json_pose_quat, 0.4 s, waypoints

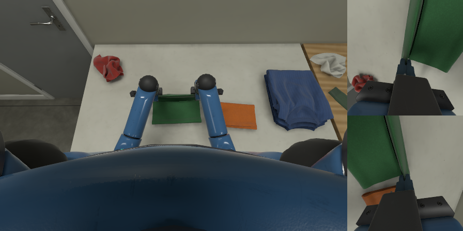R 498 -130 908, 30 1 -95, 95 2 30, 4. L 489 100 912, 30 1 -95, -95 -2 -30, 4. Base. Head 0 69. Camera 86 0 1653, 36 0 -93, 0 -100 0
{"right": {"position": [0.498, -0.130, 0.908], "rotation": [0.104, 0.691, 0.707, 0.108], "gripper": 0.004}, "left": {"position": [0.489, 0.100, 0.912], "rotation": [0.108, -0.707, 0.691, -0.105], "gripper": 0.004}, "base": [0.000, 0.000, 0.000], "head": [-0.002, 1.201]}

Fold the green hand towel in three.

{"right": {"position": [0.452, -0.131, 0.898], "rotation": [0.145, 0.684, 0.699, 0.149], "gripper": 0.000}, "left": {"position": [0.443, 0.100, 0.901], "rotation": [0.150, -0.700, 0.682, -0.147], "gripper": 0.000}}
